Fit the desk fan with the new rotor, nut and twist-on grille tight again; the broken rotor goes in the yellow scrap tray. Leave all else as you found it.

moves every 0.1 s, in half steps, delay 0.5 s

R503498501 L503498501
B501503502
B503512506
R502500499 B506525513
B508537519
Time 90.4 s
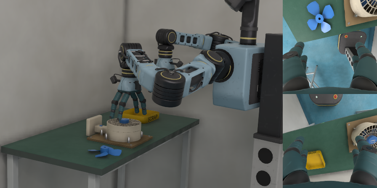C510 R528583746500600500433500425112t519434631i519566631m481566631r481434631e589537790 L492593665500600500567500574112t519566631i519434631m481434631r481566631e523558597

B510547525
B512554528
B513558531
B513558531
B512556530
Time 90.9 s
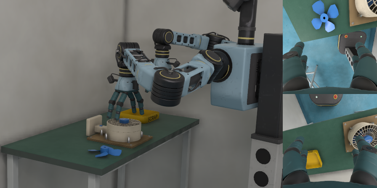C510 R519583739500600500436500423112t519434631i519566631m481566631r481434631e579537784 L487592657500600499564500576112t519566631i519434631m481434631r481566631e519558590

B511552527
B510544523
B508534518
B505522512
hold
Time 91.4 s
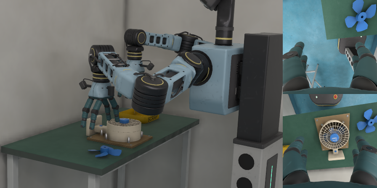C510 R490583710500600500444500417112t519434631i519566631m481566631r481434631e546537763 L466593625501600500556500583112t519566631i519434631m481434631r481566631e506558563

hold
hold
hold
hold
hold
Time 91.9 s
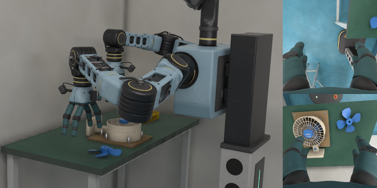C510 R476583694501600500449501414112t519434631i519566631m481566631r481434631e529537750 L457593607501600500551500586112t519566631i519434631m481434631r481566631e501558547

hold
hold
hold
hold
hold
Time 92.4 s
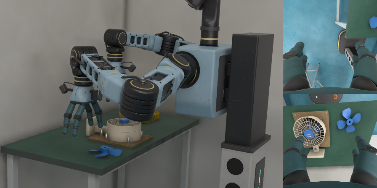C510 R477583694500600500449500414112t519434631i519566631m481566631r481434631e529537750 L458593608501600500551500586112t519566631i519434631m481434631r481566631e501558548

R505500524t500506500i500494500m500494500r500506500 Lt500494500i500506500m500506500r500494500
R507498551t500512500i500488500m500488500r500512500 Lt500488500i500512500m500512500r500488500
R511498588t500511500i500489500m500489500r500511500 Lt500488500i500512500m500512500r500488500
R513498617t500511500i500489500m500489500r500511500 Lt500489500i500511500m500511500r500489500
R515500633t500511500i500489500m500489500r500511500 Lt500489500i500511500m500511500r500489500
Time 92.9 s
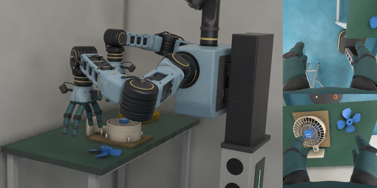C510 R477583695500600500449500414112t519434631i519566631m481566631r481434631e529537750 L458593608500600500551500586112t519566631i519434631m481434631r481566631e501558548

R516500642t500511500i500489500m500489500r500511500e567508568 Lt500489500i500511500m500511500r500489500
R517500644t500511500i500490500m500490500r500510500e566504560 Lt500489500i500511500m500511500r500489500
R517498644t500511500i500490500m500490500r500510500e569500555 Lt500489500i500511500m500511500r500489500
R517498644t500511500i500489500m500489500r500511500 Lt500489500i500511500m500511500r500489500
R517498644t500512500i500489500m500489500r500511500 Lt500490500i500511500m500511500r500489500
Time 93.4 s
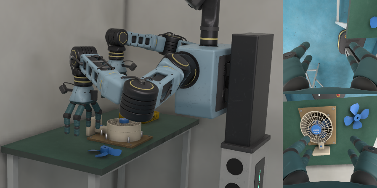C510 R478583708500600500449500414087t519449631i519552632m481552632r481448632e534538756 L458593608500600500551500586087t519551631i519448631m481448631r481552631e501558548

R518500645t500512499i500489499m500489499r500511499 Lt500495500i500505500m500505500r500495500
R518502645t500508499i500488499m500488499r500512499 Lt500497500i500505500m500505500r500495500
R516506642t500506500i500489500m500489500r500511500 Lt500496499i500505499m500505499r500495499
R516514635i500495500m500495500r500505500 Lt500491498i500513497m500513497r500487497
R513528611t500501500i500499500m500499500r500501500 Lt500500499i500502500m500502500r500498500
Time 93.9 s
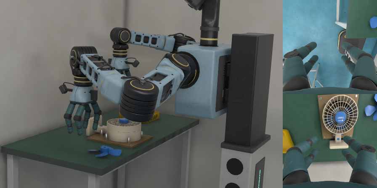C510 R481583738500600499449500414050t519469632i519535632m481535632r481465632e549539770 L458593608500600500551500586050t519532631i519466632m481466632r481534632e501558548

R510538582t500506499i500492498m500492498r500508498 Lt500503500
R508532548t500501500i500499500m500499500r500501500
R505520524t500504499i500493498m500493498r500507498 Lt500502501
Rt500498501i500501501m500501501r500499501
hold
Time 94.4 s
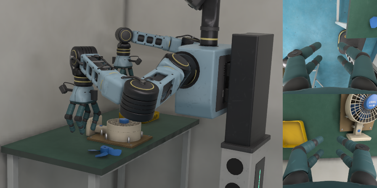C510 R483585765500600499449500414029t519478631i519523631m481523631r481477631e558542775 L458593608500600500551500586032t519524630i519476630m481476630r481524630e501558548

Rt500498500i500503501m500503501r500497501
Rt500499500
hold
hold
Re497492499 L504498500
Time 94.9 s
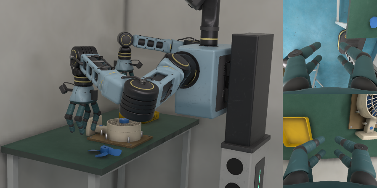C510 R484589771500600500449500414024t519480631i519520631m481520631r481480631e560544776 L458593608500600500551500586041t519529631i519472631m481472631r481528631e501558548

R504498499
hold
hold
hold
R503498501
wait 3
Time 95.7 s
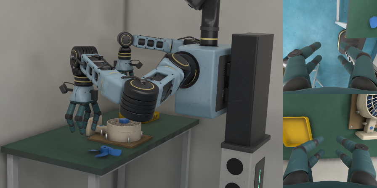C510 R484589770500600500449500414026t519479631i519521631m481521631r481479631e560543776 L458593608500600500551500586041t519529631i519472631m481472631r481528631e501558548

L502500499502500499500
L502504499504502499500
L500508500509504496500e505518502
L499514503513506495500e506528504
L497520508519508493500e508540505
L497528514524512491500e508550510
L497534525530516488500e506560515
L496540538536520488500e501572525
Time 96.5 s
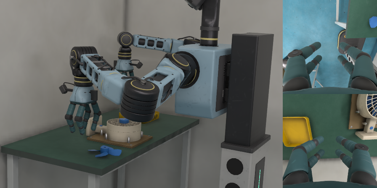C510 R484589771500600500449500414026t519479631i519521631m481521631r481479631e560542776 L458593608501600502552498585041t519529631i519472631m481472631r481528631e502558548

L496542555541526489500e496580534
L497542576547534488500e488588546
L499542601550542491500e477592558
L502536628556552495500e465594576
L507526656559560498500e452592592
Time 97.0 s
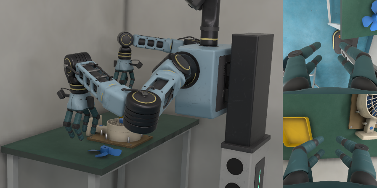C510 R484589771500600500449500414026t519479631i519521631m481521631r481479631e560543776 L457599611509598517558481579041t519529631i519472631m481472631r481528631e503568550

L516510680562570504500e439584609
L526494700560578511500e427570627
L542476713558586516500e417552640
L557460720556592523500e409530651
L574446718550598530500e405504659
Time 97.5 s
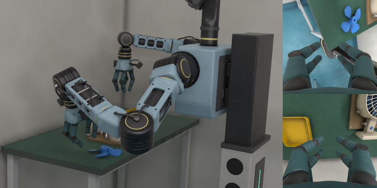C510 R484589771500600500449500414026t519479631i519521631m481521631r481479631e560542776 L457607631524587543574455549041t519529631i519472631m481472631r481528631e499585561

L588440706545602538500e407478663
L601438688537602546500e410450661
L607444666530602550500e419428656
L606456641522598556500e429408648
L598470614514594559500e441394636
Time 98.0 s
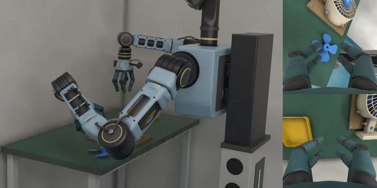C510 R484589771500600500449500414026t519479631i519521631m481521631r481479631e560542776 L465603672546572553588456484041t519529631i519472631m481472631r481528631e483595587

L582484590507588562500e455384622
L564494570500580562500e470380610
L542504552496572562500e482378597
L523508538493562559500e492386578
L504512526489554556500e500392566
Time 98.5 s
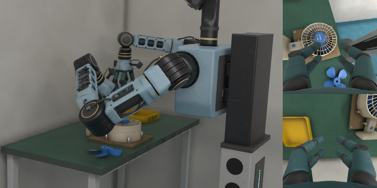C510 R484589771500600500449500414026t519479631i519521631m481521631r481479631e560542776 L484593704551580532564490424041t519529631i519472631m481472631r481528631e467582617

L489510517490544551500e505404552
L480508510489536545500e508416544
Re497502499 L478504504491528538500e510434532
L479502502492520529500e509452524
L486498501495512519500e509468518
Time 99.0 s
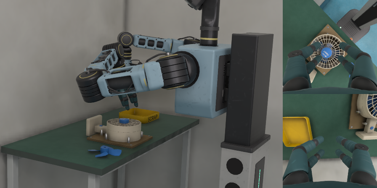C510 R484589771500600500449500414026t519479631i519521631m481521631r481479631e560542776 L492594714529595511524504403041t519529631i519472631m481472631r481528631e463564633

L491500499e504482511
hold
hold
hold
hold
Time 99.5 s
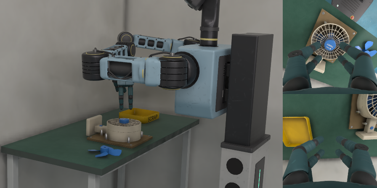C510 R484589771500600500449500414026t519479631i519521631m481521631r481479631e560543776 L488596716504600501502501400041t519529631i519472631m481472631r481528631e464548642

hold
hold
L500498496
L500498494
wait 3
L501520497
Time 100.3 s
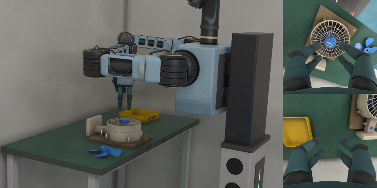C510 R484589771500600500449500414026t519479631i519521631m481521631r481479631e560542776 L487596716500600500500500400041t519529631i519472631m481472631r481528631e465546643

L501542497501502502500
L501564497
L501574497
L503566497500500500500
L502552495
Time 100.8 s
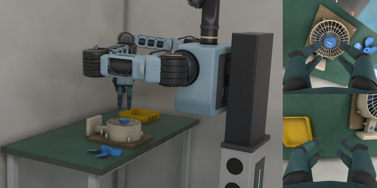C510 R484589771500600500449500414026t519479631i519521631m481521631r481479631e560542776 L487596716501600500500500400041t519529631i519472631m481472631r481528631e465546642

L500530496
L500516496
hold
hold
hold
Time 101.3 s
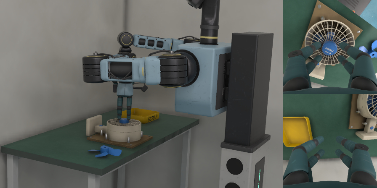C510 R484589771500600500449500414026t519479631i519521631m481521631r481479631e560542776 L487608716500600500499500400041t519529631i519472631m481472631r481528631e465552642

hold
L502500499t500494500i500507500m500506500r500494500
L502500499500498500500t500488500i500513500m500513500r500488500
Lt500488500i500513500r500487500
Lt500497499i500505499m500505499r500495499
Lt500492497i500513495m500514495r500487495
Lt500485493i500524488m500524488r500476488
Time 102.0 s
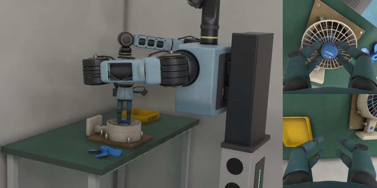C510 R484589771500600500449500414026t519479631i519521631m481521631r481479631e560542776 L487610715500600500500500400040t519529631i519472631m481472631r481528631e465553642

L501500497500490500500t500481491i500529484m500530484r500470484
L501498497500478500500t500483492i500527485
L501498497500462500500
L501498497500446500500i500526486e500498500
L500498496500422500500r500472486
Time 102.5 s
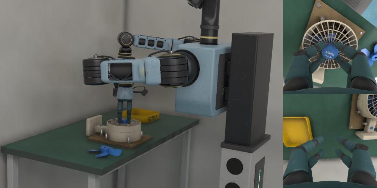C510 R484589771500600500449500414026t519479631i519521631m481521631r481479631e560542776 L487611716500600500500500400017t519517630i519484631m481482631r481518631e465553642

L500496496500402500500t499485494
L500496496500388500500
L500496496500380500500
L501496497500378500500e501502502
L501496497500378500500
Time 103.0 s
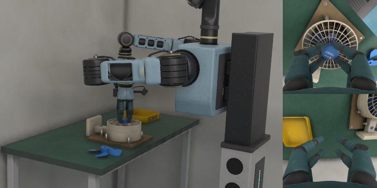C510 R484589771500600500449500414026t519479631i519521631m481521631r481479631e560542776 L487611716500600500520500402013t519515629i519485630m481484630r481517630e465553643

L501496497500378500500
L501496497501380502500
L501496497501390502500
L503496497501404502500
L501490497502434499500
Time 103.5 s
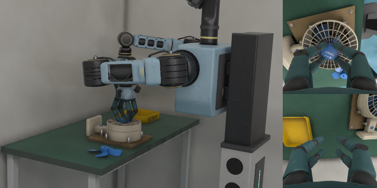C510 R484589771500600500449500414026t519479631i519521631m481521631r481479631e560542776 L487610716500600499586499449013t519514629i519485630m481484630r481517630e465554643

L501484497
hold
hold
L500496496500498500500
hold
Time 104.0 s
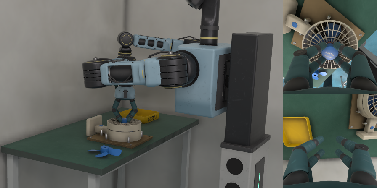C510 R484589771500600500449500414026t519479631i519521631m481521631r481479631e560542776 L487610716500600499599500512013t519514629i519485630m481484630r481517630e465555643

hold
L501498497
L501494497
L497478497
L487460490500504500500r501471485
L456456474500520500500e484474470
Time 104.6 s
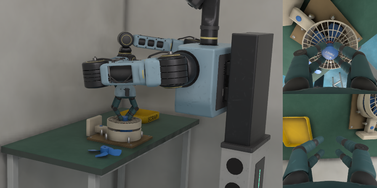C510 R484589771500600500449500414026t519479631i519521631m481521631r481479631e560542776 L487608716500600500597500523013t519514629i519485630m481484630r481517630e465555642

L422464455500542500500e475476446
L393478441501572502500e470482428
L381490432501596502500e471490421
L376494430501614502500e476490426
L374498431500622500500e481492428
L374502431498626501500e485494435
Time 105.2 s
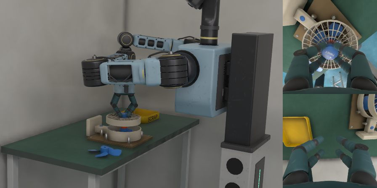C510 R484589771500600500449500414026t519479631i519521631m481521631r481479631e560542776 L484603714500600500598500518013t519514629i519485630m481484630r481517630e463552639

L377508432498626501500e490500442
L385530435501626502500e493506449
L398554441501622502500
L422580455501608502500
L447594469499588503500
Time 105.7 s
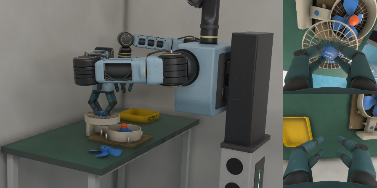C510 R484589771500600500449500414026t519479631i519521631m481521631r481479631e560542776 L461601702501600500589500454013t519514629i519485630m481484630r481517630e458550624

L472588483499558503500
L488574492499534503500
L499554496
L501538497
L504524499
